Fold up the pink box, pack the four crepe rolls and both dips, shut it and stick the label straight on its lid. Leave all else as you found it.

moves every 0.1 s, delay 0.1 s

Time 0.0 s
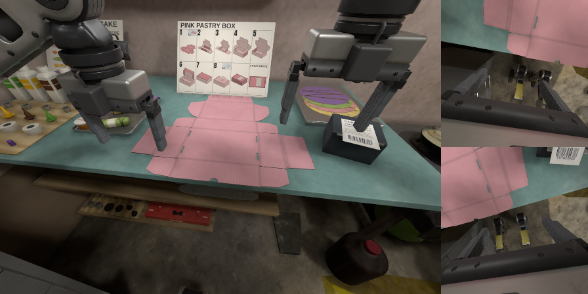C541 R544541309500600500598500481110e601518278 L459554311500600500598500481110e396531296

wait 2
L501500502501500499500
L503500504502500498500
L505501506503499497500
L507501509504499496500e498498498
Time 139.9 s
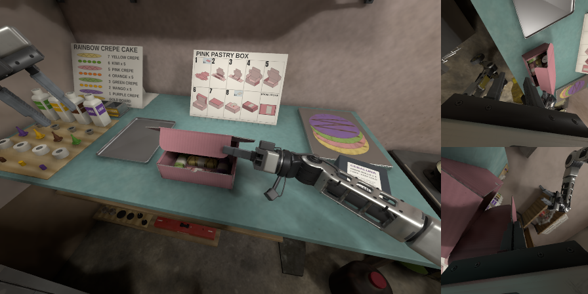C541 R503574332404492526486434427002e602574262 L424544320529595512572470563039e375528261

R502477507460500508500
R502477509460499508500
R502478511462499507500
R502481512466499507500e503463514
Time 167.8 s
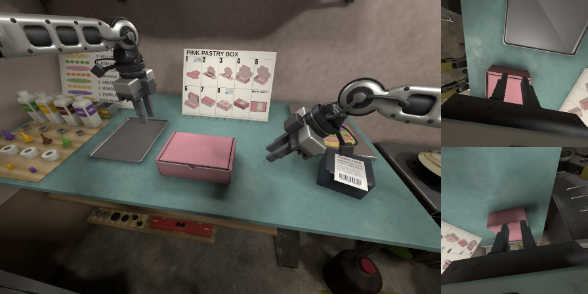C542 R533578329445582519478507403024e613524267 L446571360500600500521500598028e407510299

B461502435
R500500500500501500500 B462502437
L500500501 B467502445
R500500500500500500500 B475501458
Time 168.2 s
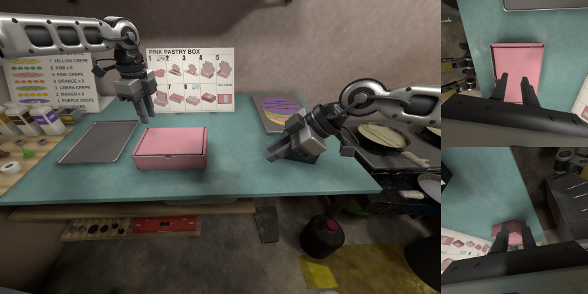C541 R533578329445581519477507403024e614524263 L446571360500600500521500598028e408510300

R499501502 L499501501 B485501474
hold
L498501500
hold
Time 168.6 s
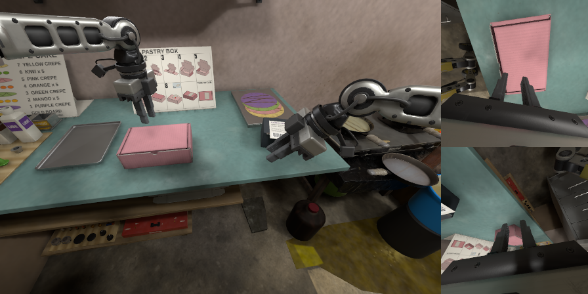C541 R533578329445581519477507403024e613524268 L446571360500600500521500598028e407510300

R500500500 L500500500
hold
hold
R507503506511498497500 L486501505500495500500
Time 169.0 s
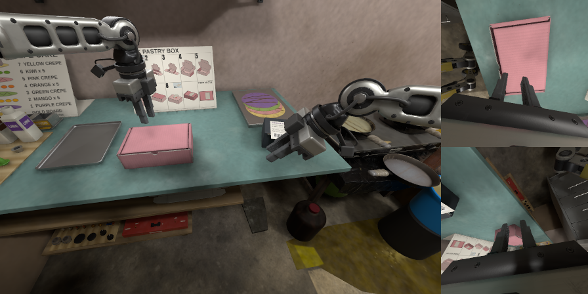C541 R533578329445581519477507403024e613524267 L446571360500600500521500598028e407510300

R515505513522496494505 L471501511500490500500
R522507519529494491500 L458502515500486500500
R527509524534493490500 L453502518500484500500
R530511526537493490500 L456502517500485500500
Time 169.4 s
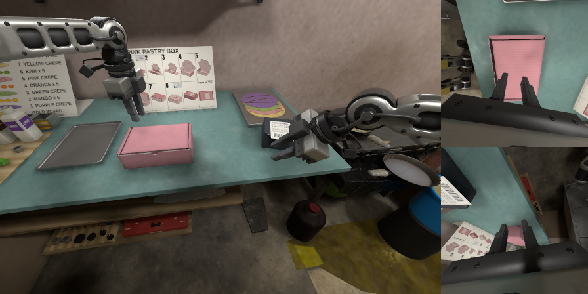C541 R541581336451576543487542410029e618526261 L432571366500600500505500600028e404513299

R531510527537493490500e514527480 L464502514500487500500
R530509526536493490500e511538480 L476501509500491501500e502503502
R528508525534493490503 L487501505500495501500e503499502
R525508521530494491500
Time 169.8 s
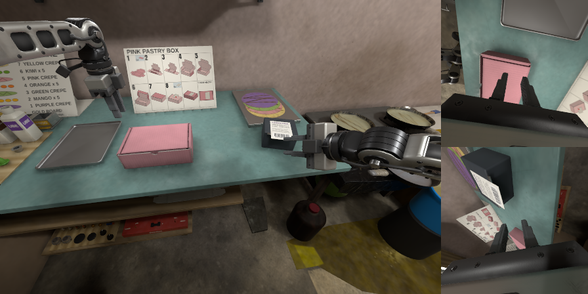C541 R552585346454554571502580441029e623536254 L419572370500600499489501599028e405515300

R522507517524496493504 L499499501
R516505512514498496500
R509503507505500498500
R503500504
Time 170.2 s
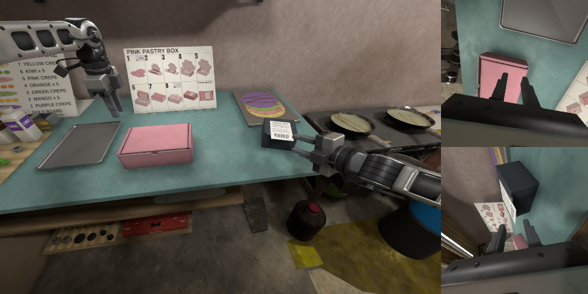C541 R562588354453531583515595473036e623552248 L417572371500600500487500599028e405514300

R501500501
hold
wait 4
R499500501
hold
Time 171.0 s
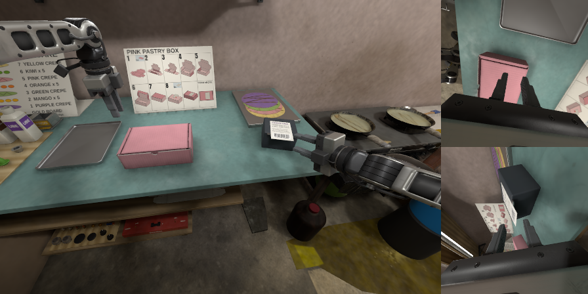C541 R562588354454531583515595473036e623552248 L418572371500600500487500599028e405514300

hold
hold
R495503511e493509509
R489506522500500500503e487513519
